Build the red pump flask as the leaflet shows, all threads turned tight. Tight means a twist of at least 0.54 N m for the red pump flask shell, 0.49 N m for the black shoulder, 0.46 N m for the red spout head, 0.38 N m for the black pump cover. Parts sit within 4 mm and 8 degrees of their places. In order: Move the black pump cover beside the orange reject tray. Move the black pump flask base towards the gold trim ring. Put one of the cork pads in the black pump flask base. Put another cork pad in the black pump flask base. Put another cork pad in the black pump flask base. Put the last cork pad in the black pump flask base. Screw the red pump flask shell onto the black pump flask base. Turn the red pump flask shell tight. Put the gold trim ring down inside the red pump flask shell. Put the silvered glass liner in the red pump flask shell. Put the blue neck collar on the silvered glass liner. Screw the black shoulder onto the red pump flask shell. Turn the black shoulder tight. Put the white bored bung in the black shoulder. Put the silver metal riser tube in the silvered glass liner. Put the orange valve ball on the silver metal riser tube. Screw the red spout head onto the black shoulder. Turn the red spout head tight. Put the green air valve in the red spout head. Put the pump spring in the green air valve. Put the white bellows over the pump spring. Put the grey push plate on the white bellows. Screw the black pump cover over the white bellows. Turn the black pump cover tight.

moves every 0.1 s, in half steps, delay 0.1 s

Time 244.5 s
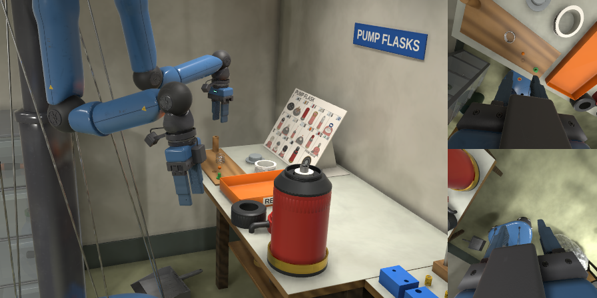C519 R483628507516599494467500406060e403589544 L494639712500600500567500426037e434587659

R500546500e499542502 L501546498e500542500
R500552500e497542501 L500552500e498542499
R500546500e499542502 L499548502e500542500
R500542500e500542500 L499544502e500542500
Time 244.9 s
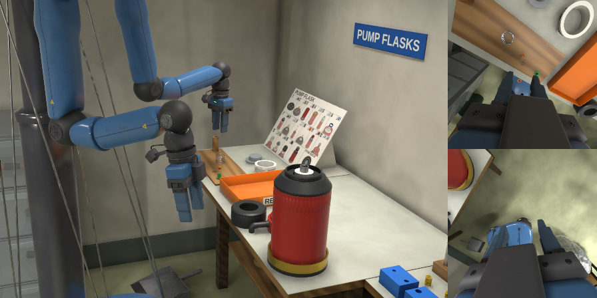C519 R483639507516599494467500406060e403598544 L494651712500600500567500426037e434597659

R500542500e500542500 L500540500e500542500
R498542499e499542502 L500540500e500542500
R498540499e500542500 L500540500e500542500
R500540500e500542500 L500542500e500542500
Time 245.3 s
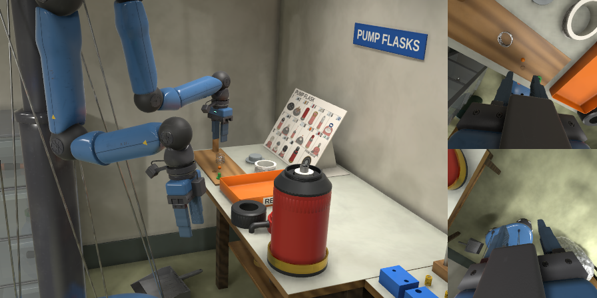C519 R483649507516599494467500406060e403607544 L494660712500600500567500426037e434606659

R500538500e500542500 L500538500e500542500
R500540500e500542500 L500540500e500542500
R500540500e500542500 L500540500e500542500
R500540500e500542500 L500540500e500542500
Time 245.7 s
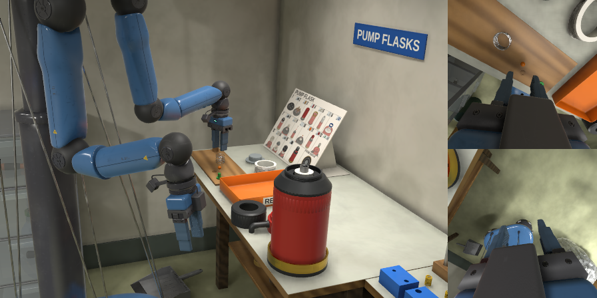C519 R483657507516599494467500406060e403616544 L494668712500600500567500426037e434615659

R500534500e501542498 L500532500e500542500
R500522500e503534499 L500522500e500534500
hold
hold
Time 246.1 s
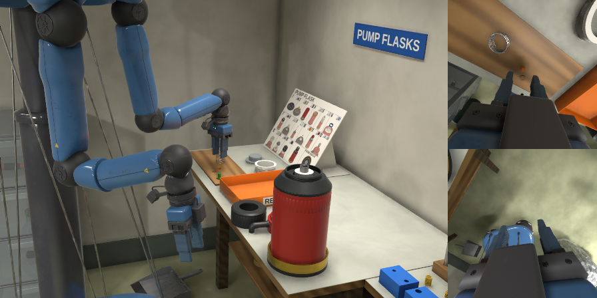C519 R483662507516599494467500406060e403623544 L494673712500600500567500426037e434622659

hold
hold
hold
L501518498500498500500
L501536498
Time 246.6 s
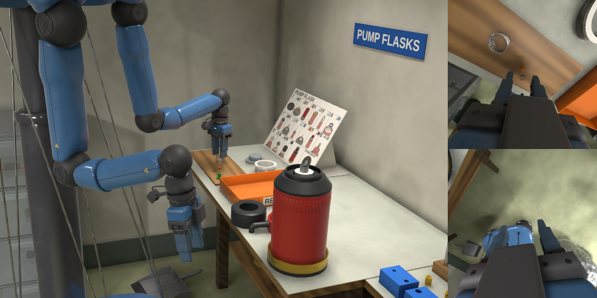C519 R483662507516599494467500406060e403623544 L494674712500600500567500426037e434622659

L501544498
L500544500
L498540499
L500532500
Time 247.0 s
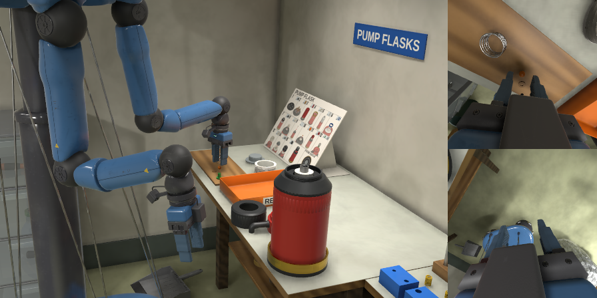C519 R483662507516599494467500406060e403623544 L494683711500600500568500426037e434622659

L500518500
hold
hold
L500500500500500500472
hold
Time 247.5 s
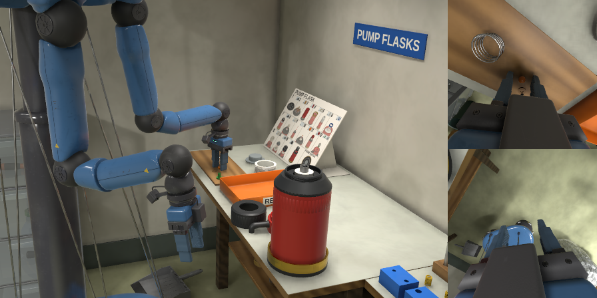C519 R483662507516599494467500406060e403623544 L494687711500600500568500426037e434622659

hold
hold
hold
hold
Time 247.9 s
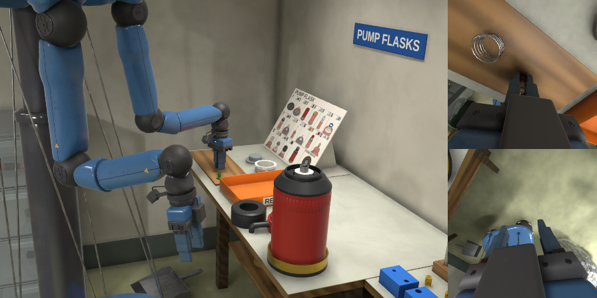C519 R483662507516599494467500406060e403623544 L495687711500600500568500426012e434622659

hold
L498498499500500500496
hold
L500500500
hold
L500496500
L501476498
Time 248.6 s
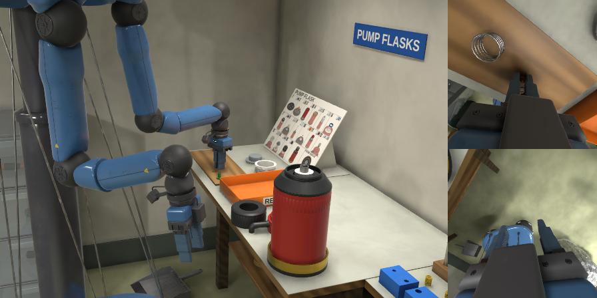C519 R483662507516599494467500406060e403623544 L494686711500600500568500426012e434622659

L507454493
L523442474500508496500
L541442453501514494500
L554442439503518492500
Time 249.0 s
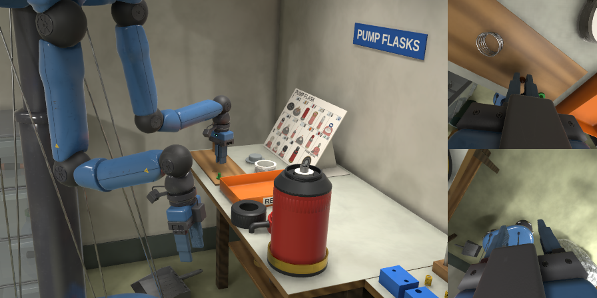C519 R483662507516599494467500406060e403623544 L498676707502600501565499424012e434622658

L560442434503520492500
L561442432501520491500
L561442432501520491500
L560442434501520491500
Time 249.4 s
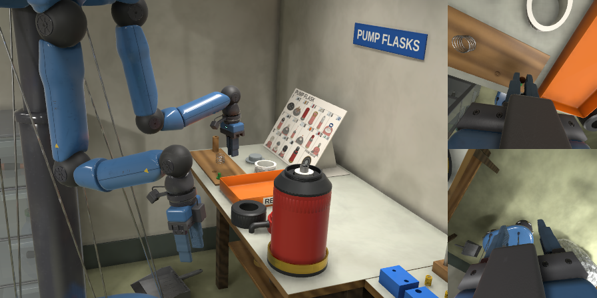C519 R483662507516599494467500406060e403623544 L513662691509600502551497414012e437622656

L560442434501520491500
L561442432501520491500
L562442430501520491500
L561442432502520489500
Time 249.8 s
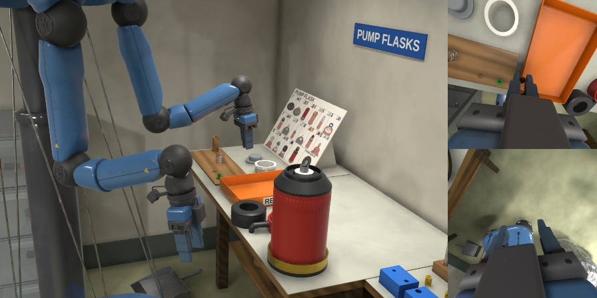C519 R483662507516599494467500406060e403623544 L524651678515599502539496408012e445620656

L561442432502520489500
L561440432501518491500
L560440434501518491500
L559442431503520492500
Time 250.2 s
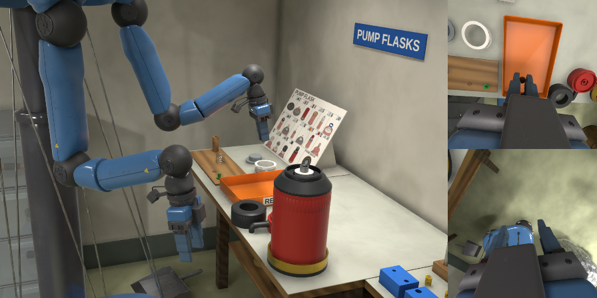C519 R483662507516599494467500406060e403623544 L538638663522598501525495403012e456617653

L559442431503520492500
L559440431501520491500
L559440431502520489500
L561442432502520489500
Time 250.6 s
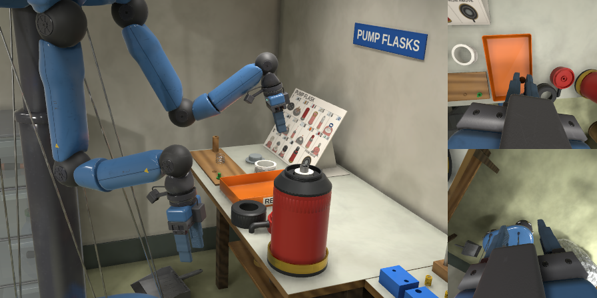C519 R483662507516599494467500406060e403623544 L551625648528596499510496401012e469611648

L561442432501520491500
L559440431501520491500
L559440431502520489500
L559440431502520489500
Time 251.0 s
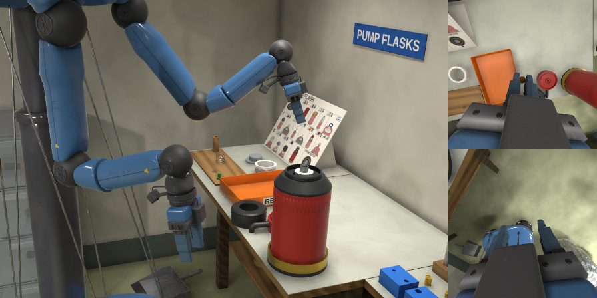C519 R483662507516599494467500406060e403623544 L565612632534594496494497400012e481602642

L560442429503520495500
L558454425505518510500
L552468424509516524500
L532486437508512529500
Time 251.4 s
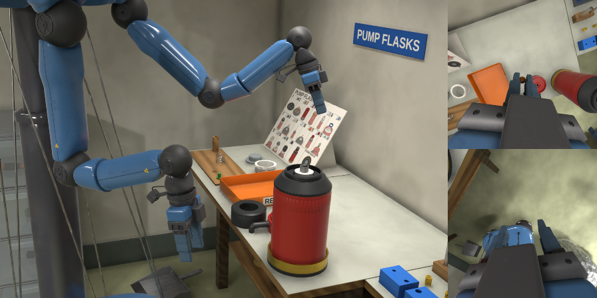C519 R483662507516599494467500406060e403623544 L578601617531595494480500402012e496585633

L514498455506508528500
L504502463506508528500
L505502465506506528500
L500504458506508525500
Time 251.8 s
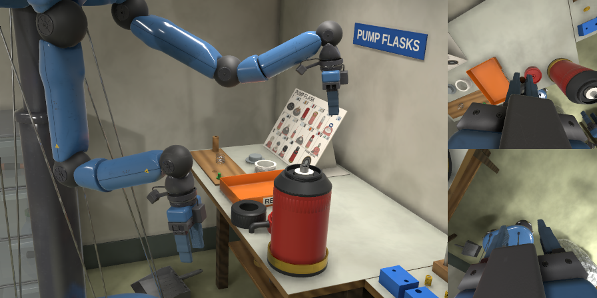C519 R483662507516599494467500406060e403623544 L581601606509600498473501404012e505566627

L481510436503512514500
L461518415501518503500
L452524407500520500500
L449524407500518500500
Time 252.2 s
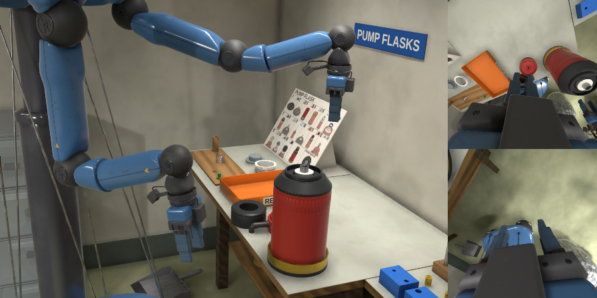C519 R483662507516599494467500406060e403623544 L576604591500600500463500407012e503563617

L448524409500518500500
L447524411500520500500
L450522410499520502500
L450524410499518502500
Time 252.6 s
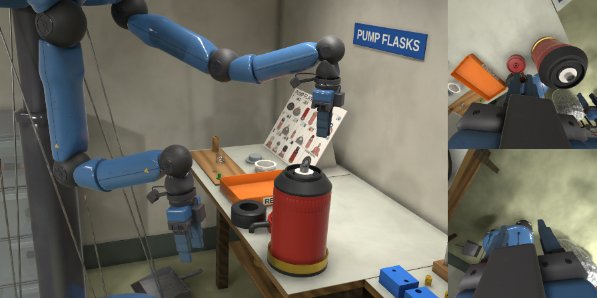C519 R483662507516599494467500406060e403623544 L565609570500600500450500414012e496567607

L448524409500518500500
L450522413500518500500
L460516431498516499500
L473510453498510499500
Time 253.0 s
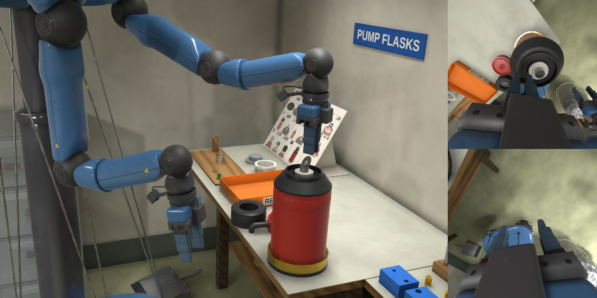C519 R483662507516599494467500406060e403623544 L554614550500600500437500422012e491565598

L486506477
L497500493500502500500
hold
hold
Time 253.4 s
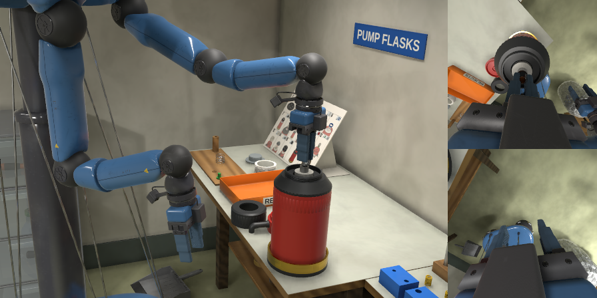C519 R483662507516599494467500406060e403623544 L552615547500600500436500424012e490564596

L499500502
L498502503
L498504503
L499508502
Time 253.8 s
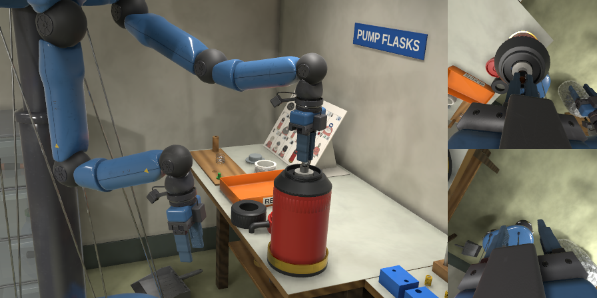C519 R483662507516599494467500406060e403623544 L552616547500600500436500424012e490565597

L502508501
L500510500
L500510500
L497510501
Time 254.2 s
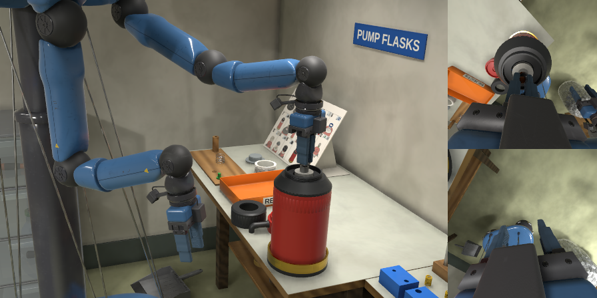C519 R483662507516599494467500406060e403623544 L552618547500600500436500424012e490566597

L499508502
hold
L500502500
hold
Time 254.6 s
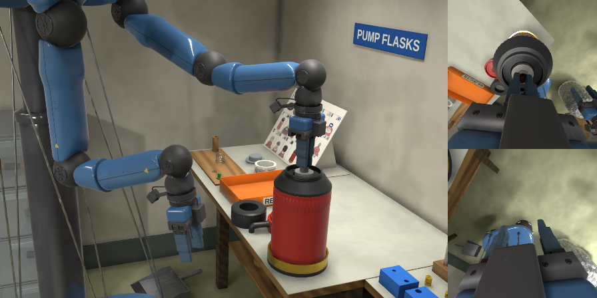C519 R483662507516599494467500406060e403623544 L552619547500600500436500424012e489566597

hold
L500500500500500500510
L500500500500500500507
hold
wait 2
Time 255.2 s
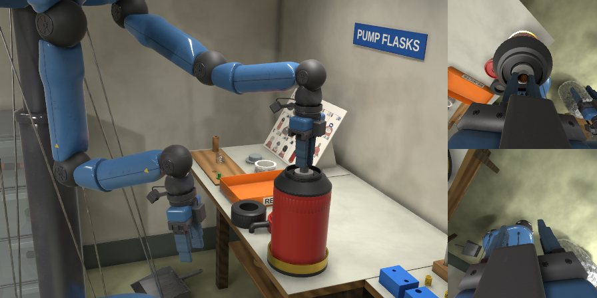C519 R483662507516599494467500406060e403623544 L552619547500600500436500423019e489566597

hold
L500496500
L500474500
L505456508500498500503
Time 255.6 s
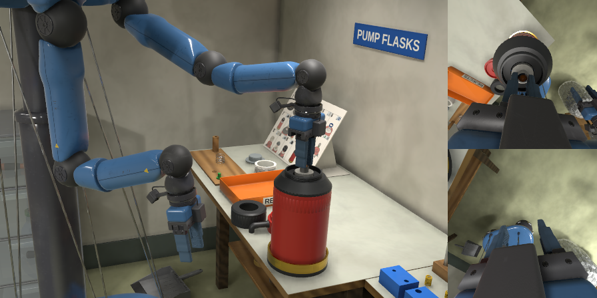C519 R483662507516599494467500406060e403623544 L552615547500600500436500423019e490566597

L521464531500488500500
L535484557500476500507
L548506574499466502500
L550524583499462502505
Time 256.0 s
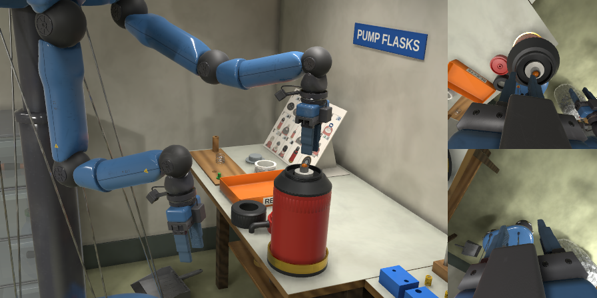C519 R483662507516599494467500406060e403623544 L559613558500600500449500414026e493566602

L538544582500462500500
L519562575500464500504
L496574563500470500500
L478584550501474498505
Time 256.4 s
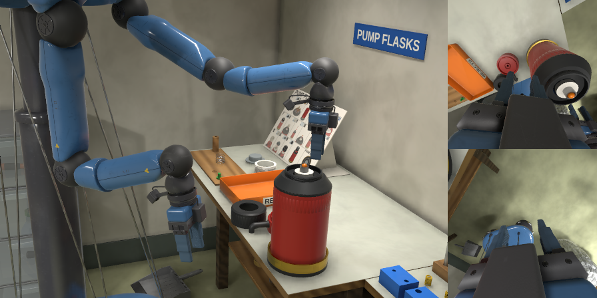C519 R483662507516599494467500406060e403623544 L563625574499600499473499404035e494576612

L469590542501476498500
L467590538500478500504
L467590538500478500500
L464592539500478500503
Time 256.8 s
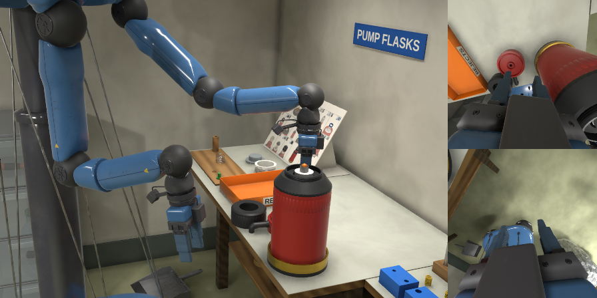C519 R483662507516599494467500406060e403623544 L556648584500600500493500400047e485592619

L464590539500478500500
L466584536500480500500
L473568528500484500500
L483548520500488500500
